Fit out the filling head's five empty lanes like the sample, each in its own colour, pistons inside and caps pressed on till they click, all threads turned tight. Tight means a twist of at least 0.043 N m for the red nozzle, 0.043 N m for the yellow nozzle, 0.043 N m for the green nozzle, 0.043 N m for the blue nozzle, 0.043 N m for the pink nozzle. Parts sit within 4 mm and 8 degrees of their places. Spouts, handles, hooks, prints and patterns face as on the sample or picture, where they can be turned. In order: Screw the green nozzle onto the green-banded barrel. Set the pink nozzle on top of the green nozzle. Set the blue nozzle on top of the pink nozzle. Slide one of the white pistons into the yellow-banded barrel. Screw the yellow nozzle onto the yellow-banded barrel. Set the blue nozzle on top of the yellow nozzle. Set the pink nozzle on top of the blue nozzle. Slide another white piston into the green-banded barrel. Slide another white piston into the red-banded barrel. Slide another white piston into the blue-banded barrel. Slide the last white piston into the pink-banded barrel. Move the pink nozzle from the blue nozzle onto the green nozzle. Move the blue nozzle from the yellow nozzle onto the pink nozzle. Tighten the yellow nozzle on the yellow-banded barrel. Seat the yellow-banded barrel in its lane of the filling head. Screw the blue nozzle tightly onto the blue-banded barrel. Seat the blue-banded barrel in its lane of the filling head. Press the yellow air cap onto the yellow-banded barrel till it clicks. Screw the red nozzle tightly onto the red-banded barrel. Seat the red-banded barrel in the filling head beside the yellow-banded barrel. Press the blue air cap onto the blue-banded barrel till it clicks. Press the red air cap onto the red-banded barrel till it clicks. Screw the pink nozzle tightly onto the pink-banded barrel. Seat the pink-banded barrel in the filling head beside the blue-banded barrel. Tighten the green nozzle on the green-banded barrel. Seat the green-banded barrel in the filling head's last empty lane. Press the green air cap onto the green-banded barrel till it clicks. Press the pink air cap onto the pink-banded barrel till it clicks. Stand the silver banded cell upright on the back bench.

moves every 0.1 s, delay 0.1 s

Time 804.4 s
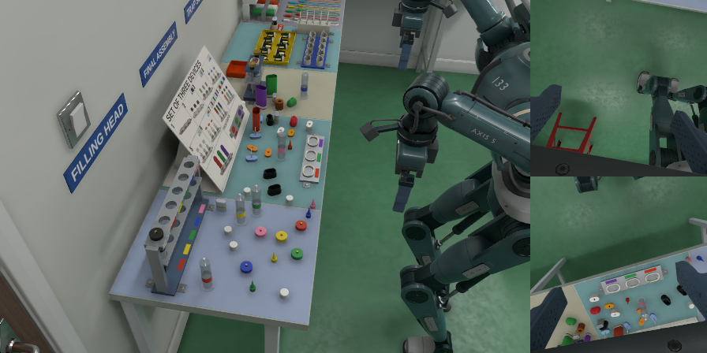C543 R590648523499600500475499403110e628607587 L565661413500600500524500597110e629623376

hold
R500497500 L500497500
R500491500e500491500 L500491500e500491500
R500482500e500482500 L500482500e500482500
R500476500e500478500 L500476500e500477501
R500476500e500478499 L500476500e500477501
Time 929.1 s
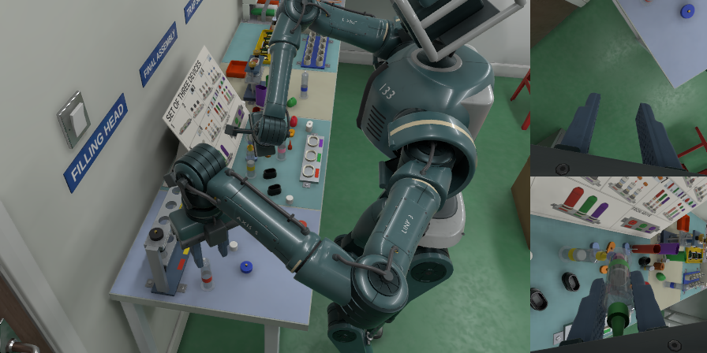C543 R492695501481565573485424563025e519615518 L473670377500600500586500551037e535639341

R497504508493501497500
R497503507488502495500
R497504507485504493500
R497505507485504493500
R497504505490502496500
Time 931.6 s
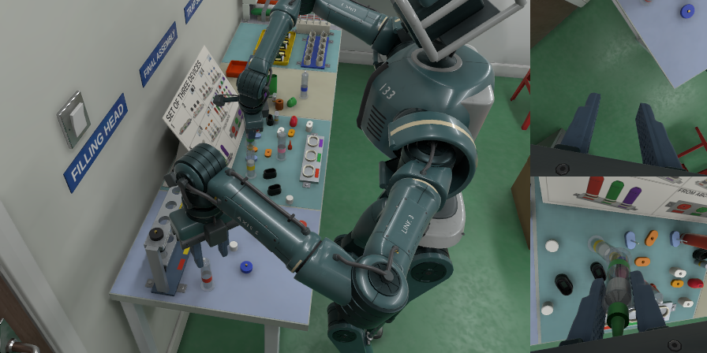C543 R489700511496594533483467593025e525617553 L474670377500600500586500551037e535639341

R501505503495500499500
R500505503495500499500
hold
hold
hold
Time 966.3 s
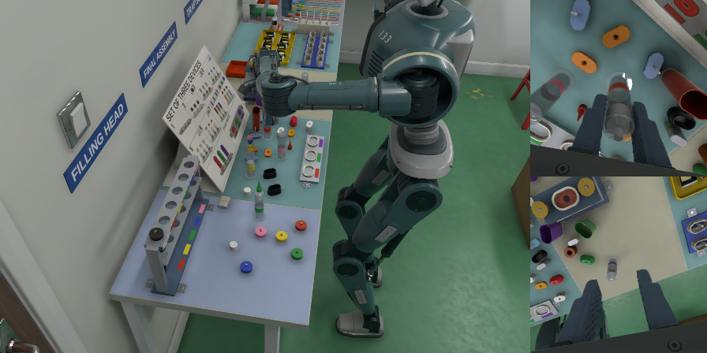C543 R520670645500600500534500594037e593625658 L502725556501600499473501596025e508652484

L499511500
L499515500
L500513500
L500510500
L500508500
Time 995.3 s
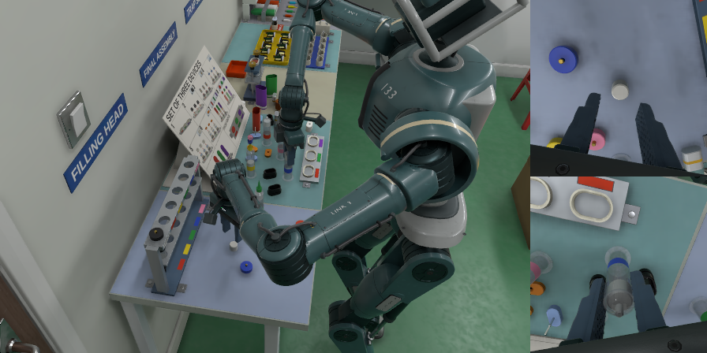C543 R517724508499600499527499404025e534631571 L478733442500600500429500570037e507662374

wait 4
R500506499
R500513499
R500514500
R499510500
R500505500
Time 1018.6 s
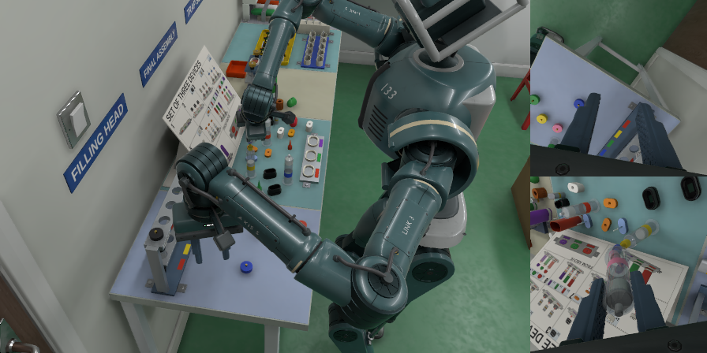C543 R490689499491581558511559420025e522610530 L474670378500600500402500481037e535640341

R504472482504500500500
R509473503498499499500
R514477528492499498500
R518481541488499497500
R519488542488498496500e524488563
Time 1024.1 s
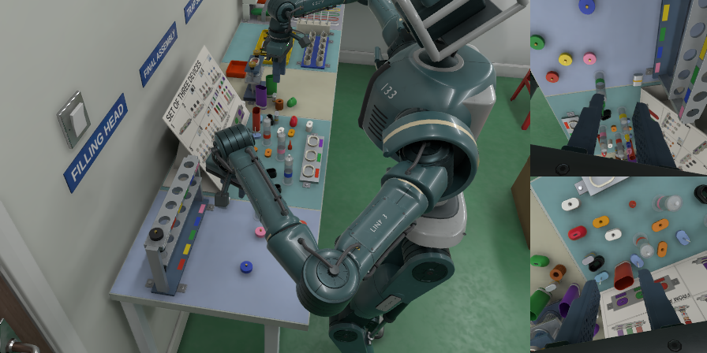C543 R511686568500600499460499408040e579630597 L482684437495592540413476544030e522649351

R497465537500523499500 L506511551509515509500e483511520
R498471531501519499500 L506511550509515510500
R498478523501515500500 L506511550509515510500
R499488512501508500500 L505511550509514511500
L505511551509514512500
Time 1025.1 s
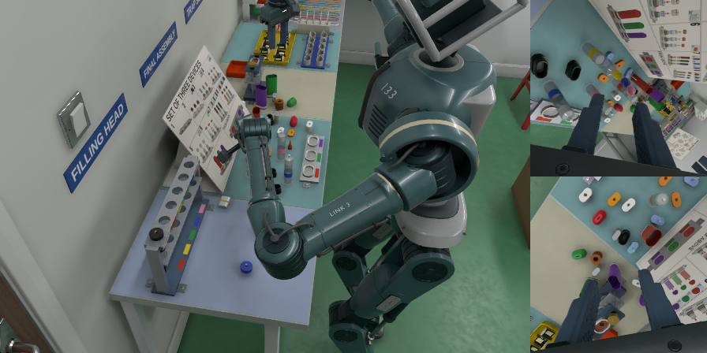C543 R510670584500600500430500429040e583628597 L489696494492570571465431564030e506666379

L503506529505507508500
L501504515503504505500
hold
hold
hold
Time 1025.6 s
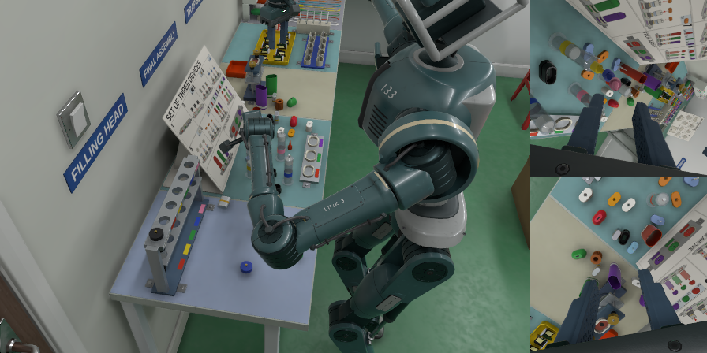C543 R510670584500600500430500429040e583628597 L490698504491564576478424561030e505671388

L496508505500505495500
L493516511501509491500
L495516515501507493500
L498514515
L500512515500501500500
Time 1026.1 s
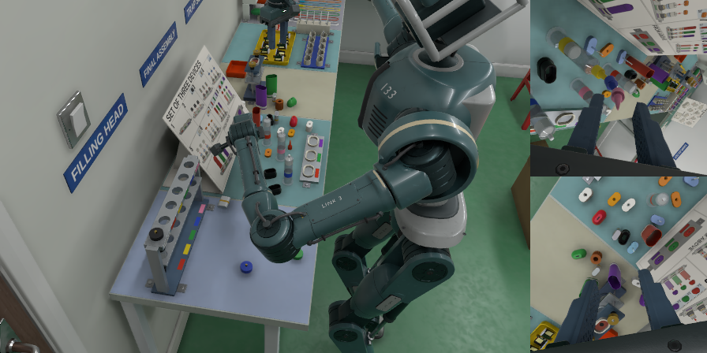C543 R510670584500600500430500429040e583628597 L488704509504564577477426563030e504672393

L501511513500501500480
L500507508
hold
hold
hold
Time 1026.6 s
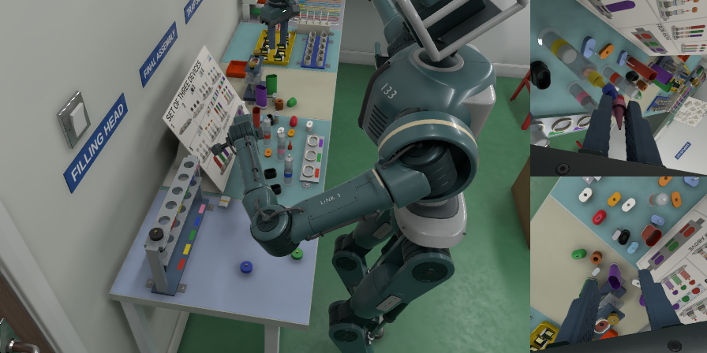C543 R510670584500600500430500429040e583628597 L489708514505564577478426563015e504674399

hold
L500500500500499500495
hold
L500500500500500500500
hold
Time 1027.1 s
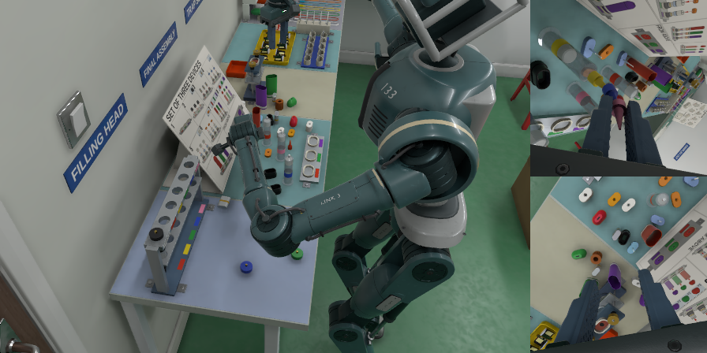C543 R510670584500600500430500429040e583628597 L489708514504564577477426563014e504675398

hold
hold
hold
hold
L501492495e498493494
L501486489499500500500
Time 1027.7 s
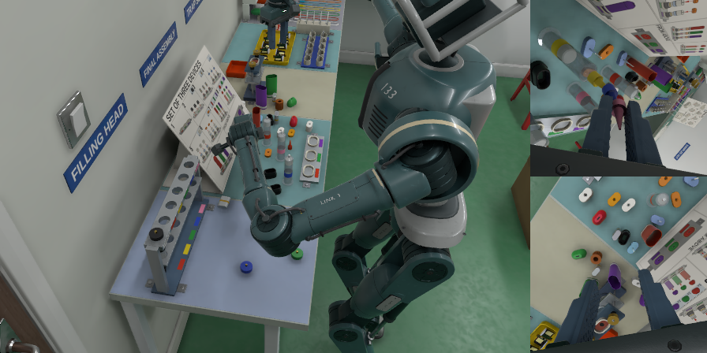C543 R510670584500600500430500429040e583628597 L489708513505564577477426563014e504673398

L501487485495501502500
L503492482490503504500
L504497477481506507500
L505501471473508509500
L506501467469509509500
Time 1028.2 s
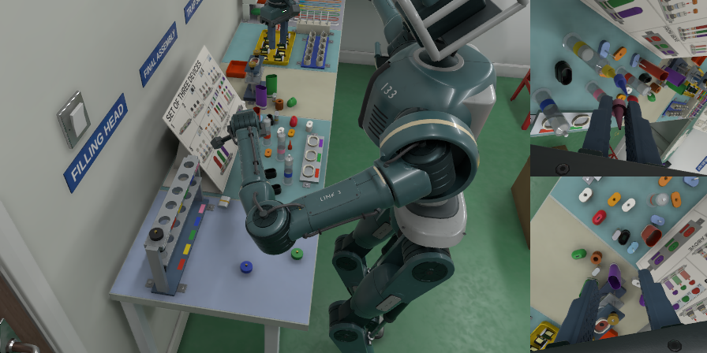C543 R510670584500600500430500429040e583627597 L490703505503576565485436575014e501665395

L506501464467510508500e489464518
L507500464467512507500e491465522
L506499464466512505500e494470524
L506498465467511503500e496474528
Re500501500 L506497468470511502500
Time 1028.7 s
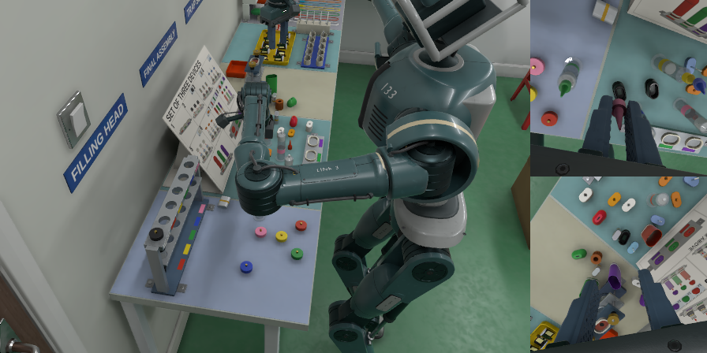C543 R510670584500600500430500429040e583627597 L493703486498599511510490599014e496647404

L505497474476509501500
L503497483483506500500
L502500491491503499500
hold
L500500500500500500500
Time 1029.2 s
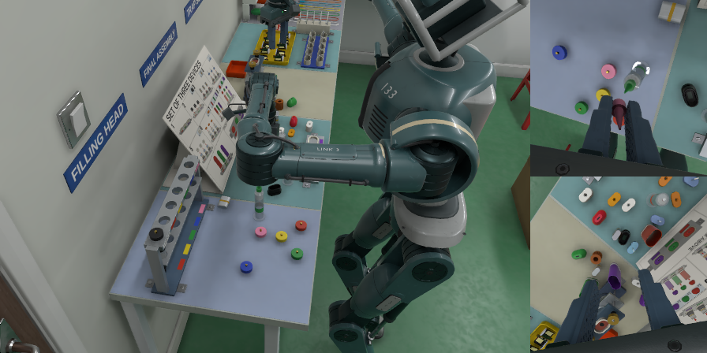C543 R510670584500600500430500429040e583628597 L495701474495596473524527593014e496640414

hold
L500502500
L501513499501500500500
L501523498
L500522499501501500500
L500517500
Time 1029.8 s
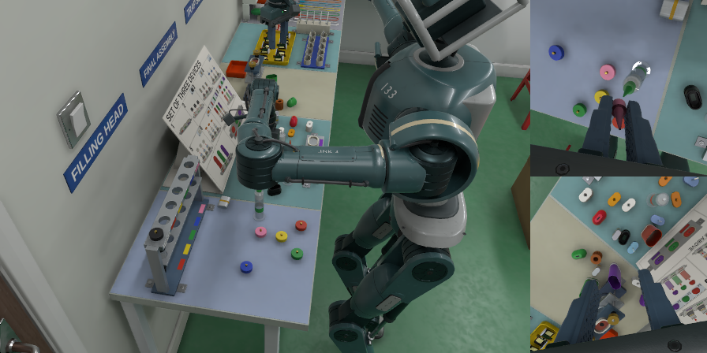C543 R510670584500600500430500429040e583628597 L496707473495596473524527593014e496643413

L500513499501500500500
L500511500
L500507500
L500502500500500500518
hold
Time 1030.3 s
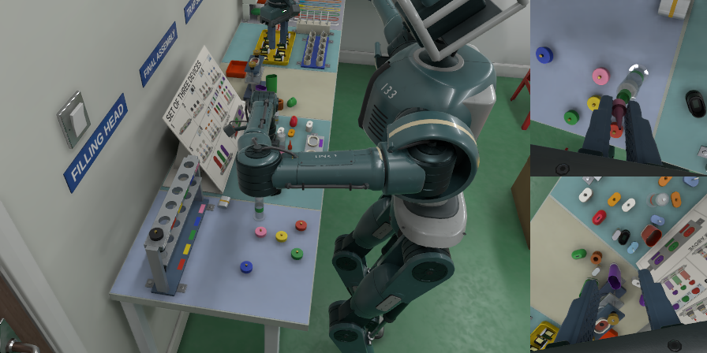C543 R510670584500600500430500429040e583628597 L496714473495597475525526593014e496647413

hold
hold
hold
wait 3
R496506487502500500490 L501489504
R492512473505500500500 L502478508
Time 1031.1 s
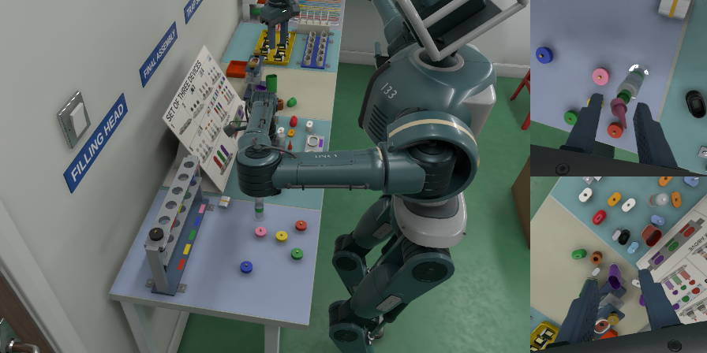C543 R510670584500600500430500429040e583628597 L496714473495597475525526593032e496647413

R489517462507500501500 L501473504
R488520457508500501500e472489491 L499475495501500500500
R487521454508500501500e467487488 L495478478502500500500
R487520453508500501500e462488484 L492483462503500499500
R487521453508500501500 L490485455503500499500
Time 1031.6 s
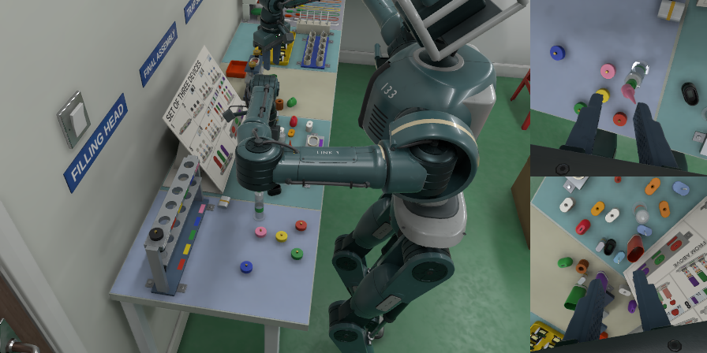C543 R504679564499599513430508430030e570623593 L495701471495597476525524594032e496641409

R488520454507500501500 L491486454503500499500
R488520455507500501500 L491485454503500499500
R487520455508500501500 L491485455503500499500
R487521454508499501500e454498459 L491485454503500499500e520492453
R487521454508499501500 L490486454503500500500e523491455
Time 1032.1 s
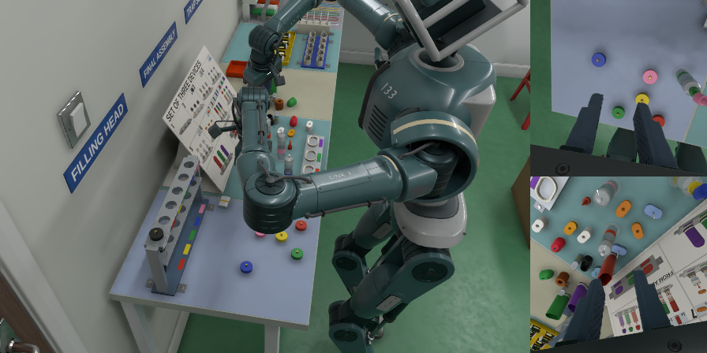C543 R497691539498596528429519432030e545620579 L489692446496598483525517595032e501638380

R487520455508500501500 L491486455503500500500
R488519456507500501500 L491485455503500499500
R490516463506500501500 L490485455503500499500
R492512472504500501500 L491485455503500499500
R496506485 L491485455503500499500
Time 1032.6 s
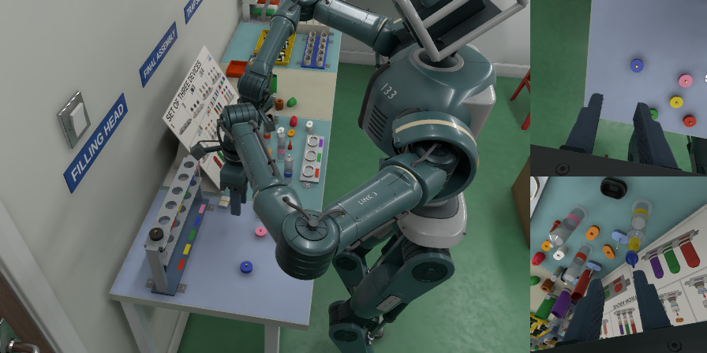C543 R490701515497591542429528435030e524624553 L483684420497599490525511596032e515635357

L490485455503500499500
R500500500 L490484455503500499500
L490485455503500499500
L490485455503500500500
L491485456503500500500
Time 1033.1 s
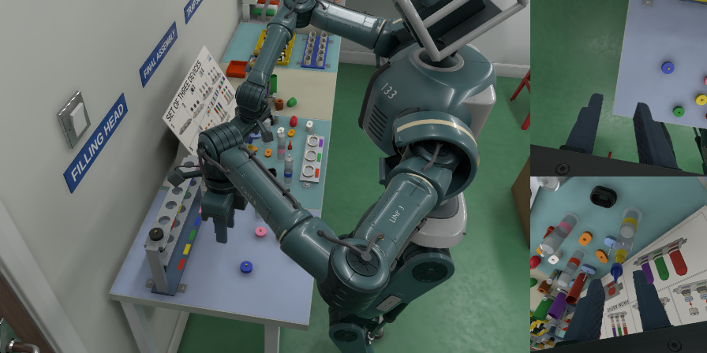C543 R489703511496590543429528435030e522625549 L478676395499600496526504597032e530636344

L493488464502500499500
L494492474501500500500
L497496487
L499498496500499500500
hold
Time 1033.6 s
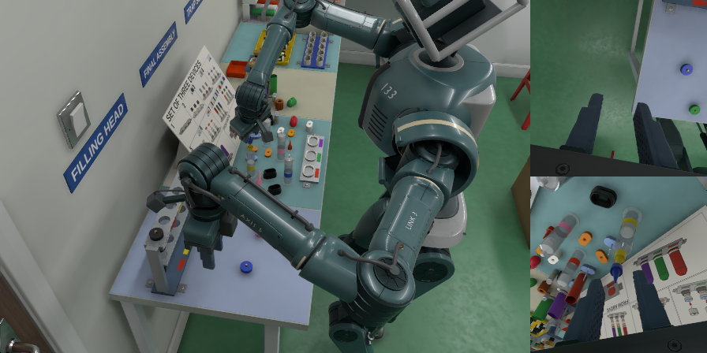C543 R489703511496590543429528435030e522625549 L474670378499600500526500597032e537636340

L500500501500500500500
hold
hold
R500506505501499502500
R500512510501498503500
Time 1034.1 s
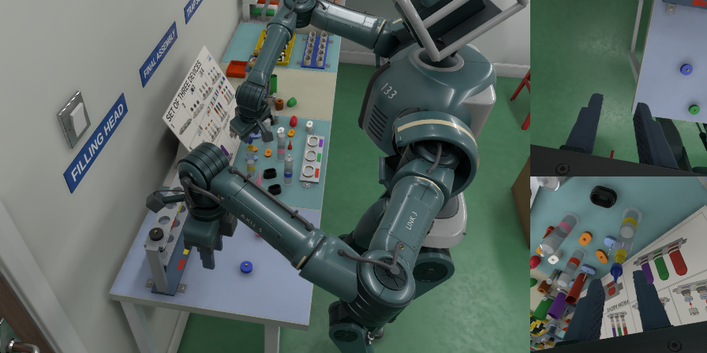C543 R489703511496590543429528435030e522625549 L474670378500600500525500597032e536636340

R500514510500499502500
R499514508
R499515507
R499513506500500500480
R500508504
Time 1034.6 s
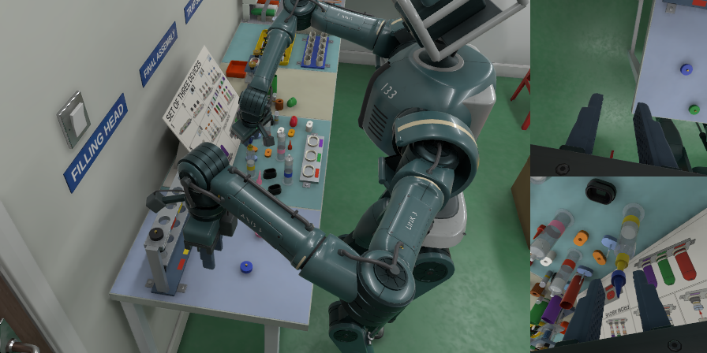C543 R488710516493590544429526435030e523628552 L474670378500600500525500597032e536636340

hold
hold
hold
hold
R500500500500500500496
R500500500500500500505
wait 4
R500491499
R500483497499499500500
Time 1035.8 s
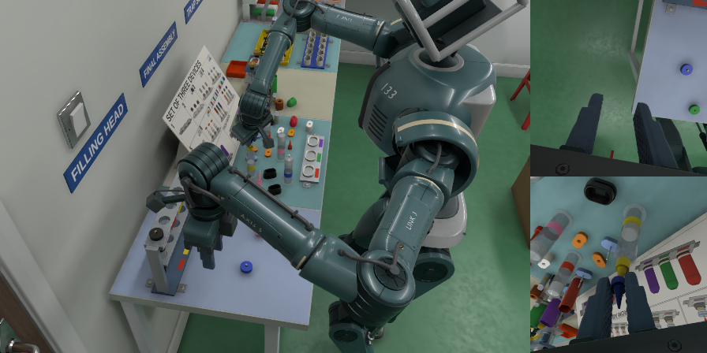C543 R488712517493590544429527435014e523629552 L474670378500600500525500597032e536636340

R502483492495498500500
R504488487490495499500
R505492479482491498500
R507495472474487498500
R508496468470485499500 L500500500
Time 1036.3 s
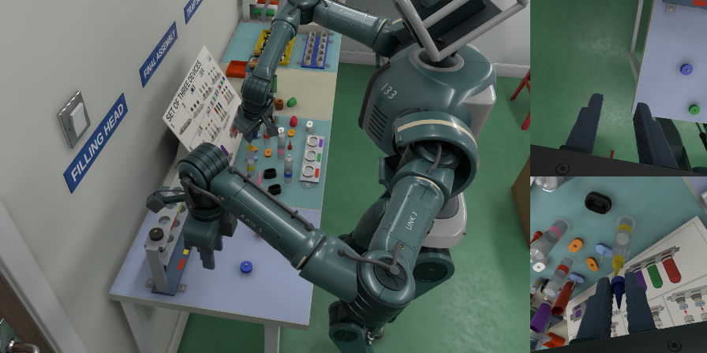C543 R490705510491595528435516426014e526626558 L474670378500600500525500597032e536636340

R508495467469485501500e519515532
R509495466469485502500e519518529
R509493466469484504500e519521526
R509492468470485506500
R508492471472487506500
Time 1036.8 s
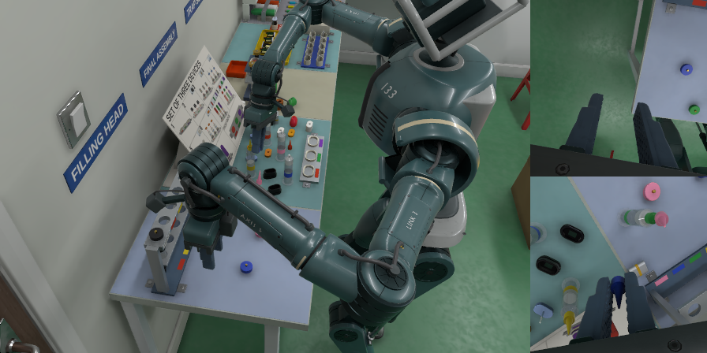C543 R494702492488594468461467414014e536635574 L474670378500600500525500597032e537636340

R506494477478490505500
R504495484485494504500
R503497492492497502500
R501500498497499501500
hold
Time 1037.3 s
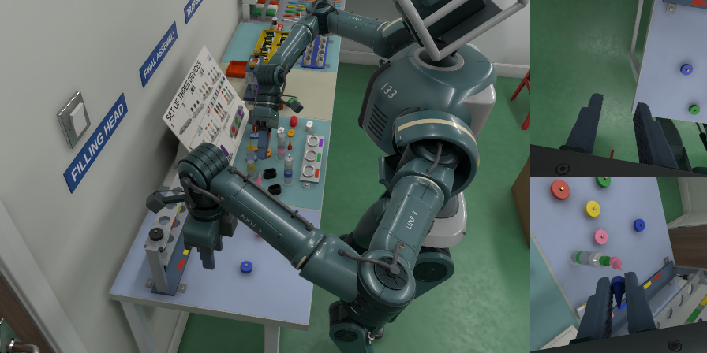C543 R497699481488576436478435427014e542646580 L474670378500600500525500597032e537636340

hold
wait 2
R501500500
R501501500
hold
hold
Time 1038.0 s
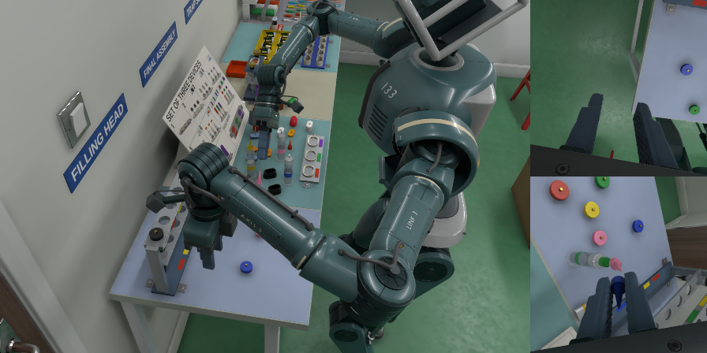C543 R497699481488576436479435427014e543646580 L474670378500600500525500597032e537636340

hold
R498506492499501501500
R495512484499501502500
R495513485499501502500
R497510491
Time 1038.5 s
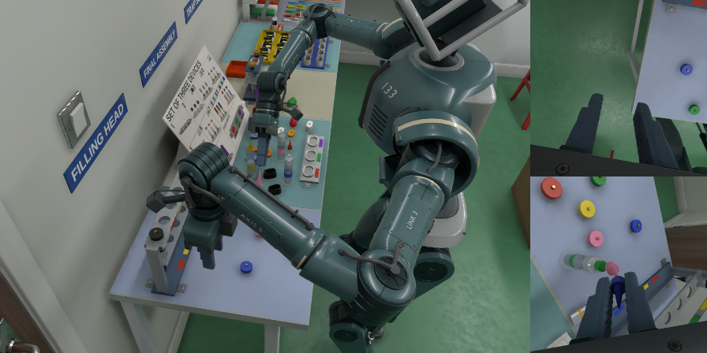C543 R496702477486575435479434428014e540648578 L474670378500600500525500597032e537636340

R499510494 L500500500
R499509496
R499506498
R500502499500500500518
hold
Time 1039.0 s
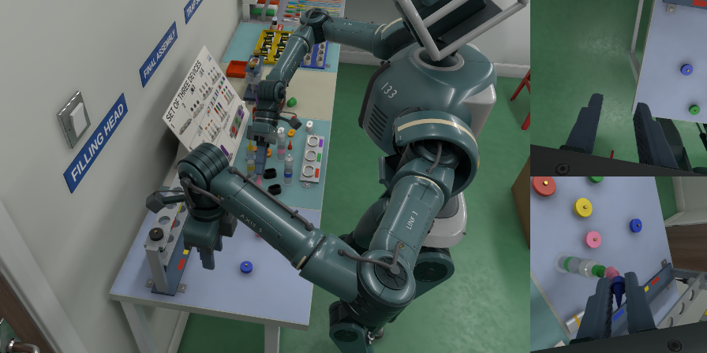C543 R495706475485574434479433429014e538650575 L474670378500600500525500597032e537636340

hold
hold
hold
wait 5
R499499500
hold
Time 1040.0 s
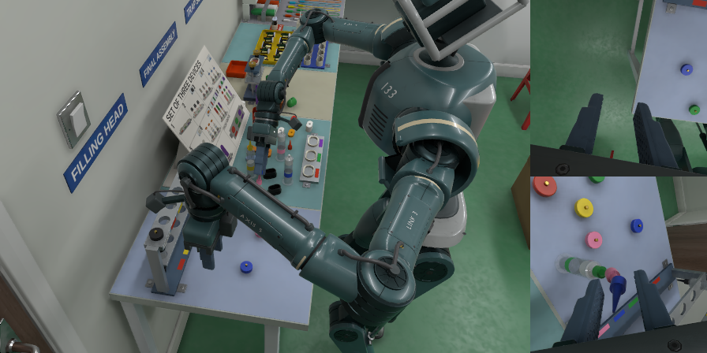C543 R495707475486574435479433429032e538650575 L474670378500600500525500597032e537636340

hold
hold
R502492509
R503484519501500500508
R502483527504500499500
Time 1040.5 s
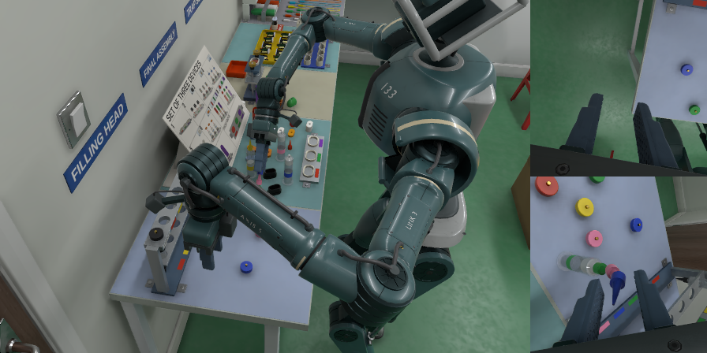C543 R495704477485574435479433429032e539650576 L474670377500600500525500597032e537636340

R499488531509500498500e509482510
R494499539519499496500e500476501 Le501498500
R488508549529499494500
R485512554534499493500
R486511554534500493500
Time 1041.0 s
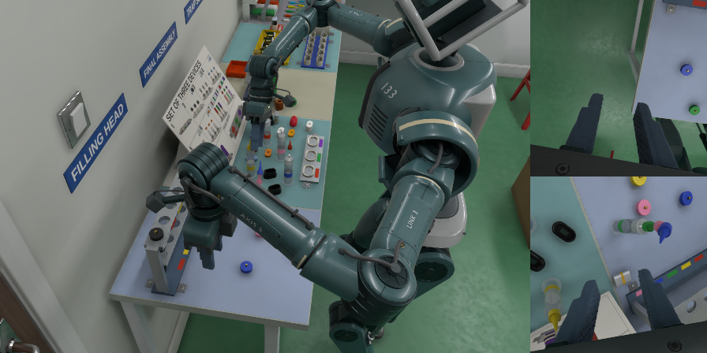C543 R492702499492593464476463410040e542639579 L474670378499600500525500597032e537635340

R489508544527500494500
R492505531520500496500
R495502517512500498500
R498501505
hold
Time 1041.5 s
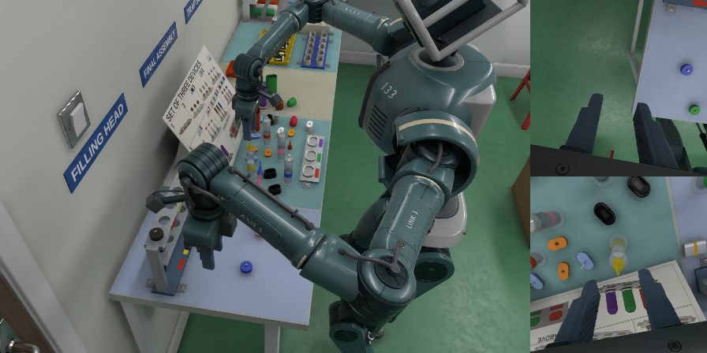C543 R488705516500600500474500403040e535633572 L474670378500600500525500597032e537635340

hold
R500513500
R500525499e498509499
R500529500499499500500e497510497
R500528500
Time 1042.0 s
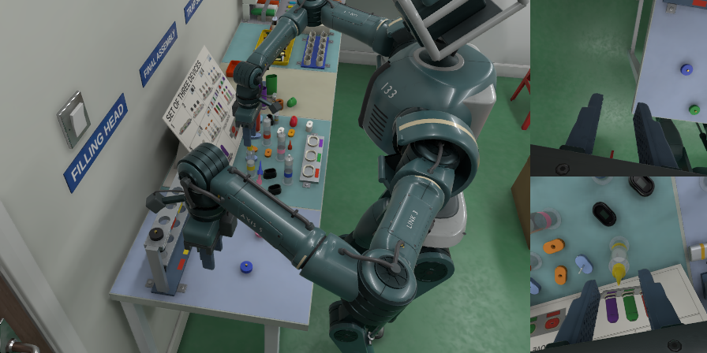C543 R488712516500600500474500403040e534635572 L474670378500600500525500597032e537635340

R501528500
R500528500
R500526500
R500522499500500501475
R500513500
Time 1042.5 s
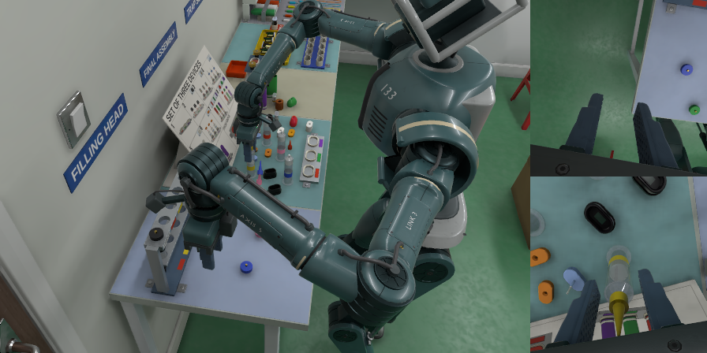C543 R488727516500600500475500403040e532642570 L474670378500600500525500597032e537636340

hold
R500500500
hold
hold
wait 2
R501488499499500500500
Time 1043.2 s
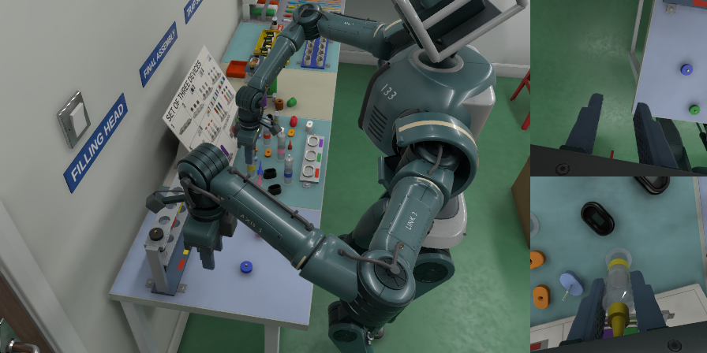C543 R488730516499600500475500403025e532644569 L474670378500600500525500597032e537636340

R502474497497500500500
R507465491492499501500
R514461484487498502500
R517458481483497504500
R518457479482497504500e525490524
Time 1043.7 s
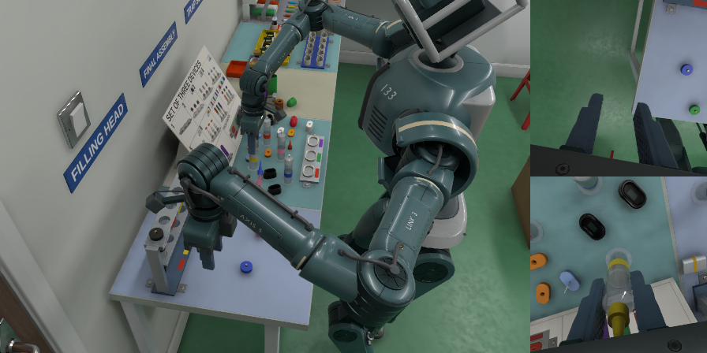C543 R492716512497599488477488404025e537639575 L474670378500600500525500597032e537636340

R518457479481497504500e524491520
R517457479481497504500
R518456479481497504500
R518455479482497505500
R518455479482497505500
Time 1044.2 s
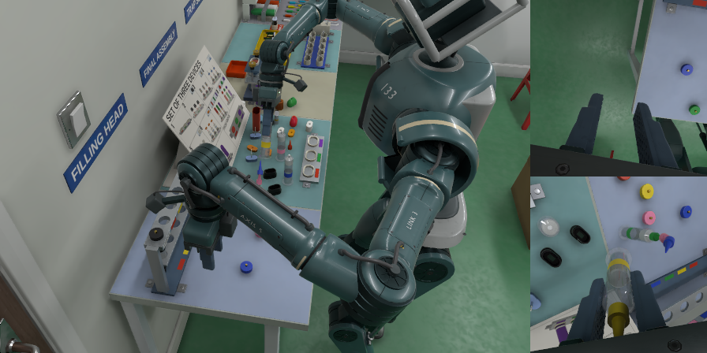C543 R501691501490588454485453413025e551635586 L474670378500600500525500597032e537636340

R517457480482498505500
R514465484485498504500
R511474488489498503500
R506486493494499501500
hold
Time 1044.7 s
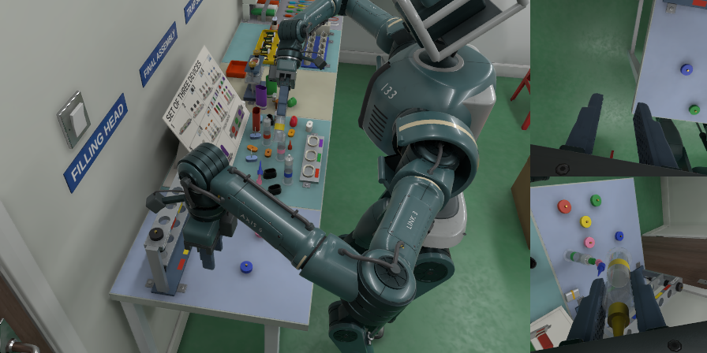C543 R510670491485570430494429430025e560636592 L474670378500600500525500597032e537635340

hold
hold
hold
hold
R492511504499499499500e500503501
R483523509497497498500
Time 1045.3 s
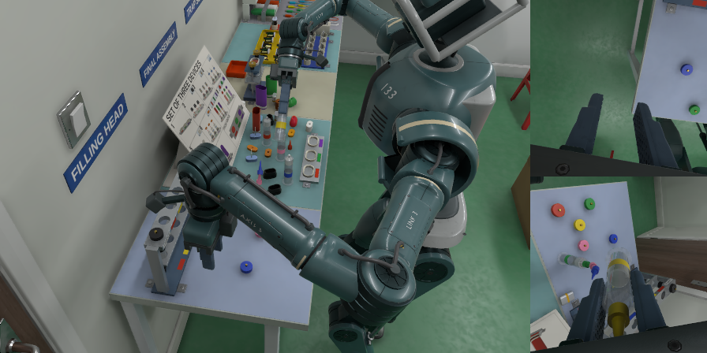C543 R510670491486569429494428431025e560636592 L474670378500600500525500597032e537635340

R476531512496496498500
R473535513496496498500
R478533506497497498500
R485528497498498498500
R492522489
